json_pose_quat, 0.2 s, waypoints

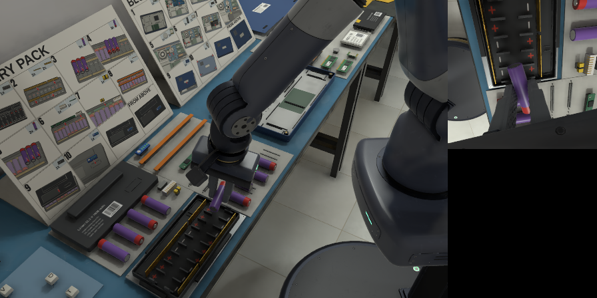R 458 40 67, 11 -12 -99, 92 -35 15, 17. Camera 464 591 687, -2 -74 -68, -100 4 -1
{"arm": {"position": [0.458, 0.040, 0.067], "rotation": [0.081, 0.823, 0.562, 0.012], "gripper": 0.017}}

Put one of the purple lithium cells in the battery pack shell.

{"arm": {"position": [0.475, 0.065, 0.068], "rotation": [0.089, 0.736, 0.671, 0.029], "gripper": 0.000}}
